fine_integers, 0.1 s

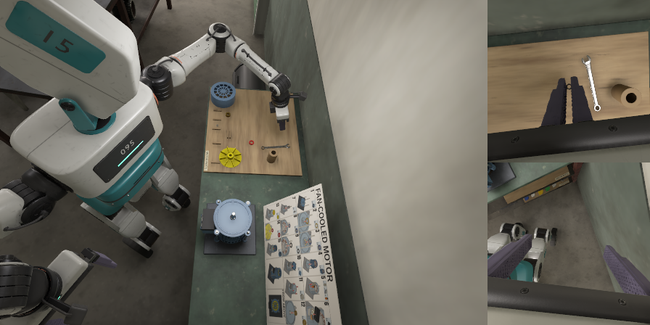R 309 -315 357, 0 0 -100, 0 -100 0, 128. L 433 533 111, 21 15 -97, 56 -83 -1, 9. Base. Camera 556 -174 1019, -17 44 -88, 85 51 9
30862,-31492,35710,31406,-19,8,12800,43269,53300,11135,-28984,-8888,-3811,923,0,0,0

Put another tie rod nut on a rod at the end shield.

30872,-31496,35706,31416,-19,12,12800,44465,47918,12235,-28904,-9298,-3840,799,-2,-1,0
